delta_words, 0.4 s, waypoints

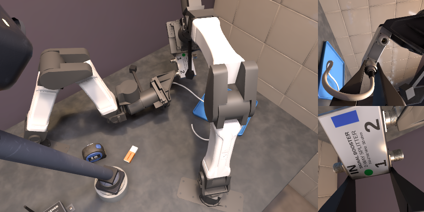R 84 585 709, -14 74 66, -97 1 -23, 59. L 48 628 641, 89 -11 45, 6 -94 -34, 19. Camera 783, 0 78 62, 100 0 0

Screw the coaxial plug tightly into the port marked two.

R right 0 tipaway 0 close 10 L right 0 tipaway 1 open 23
